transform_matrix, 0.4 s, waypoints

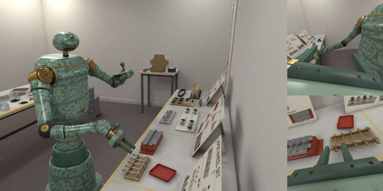R 631 -244 858, 85 1 -52, 1 -100 0, 36. L 361 107 1157, -10 -99 -7, -96 11 -25, 110. Base. Camera 1032 -1188 1469, -32 90 -28, 94 33 -1
right matrix: 0.522 0.006 0.853 0.631 0.002 -1.000 0.006 -0.244 0.853 -0.001 -0.522 0.858; gripper: 0.036
left matrix: -0.258 -0.961 -0.097 0.361 -0.043 0.111 -0.993 0.107 0.965 -0.252 -0.070 1.157; gripper: 0.110
base: 0.000 0.000 0.000

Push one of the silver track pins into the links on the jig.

right matrix: 0.522 -0.003 0.853 0.631 -0.002 -1.000 -0.002 -0.244 0.853 -0.001 -0.522 0.849; gripper: 0.026
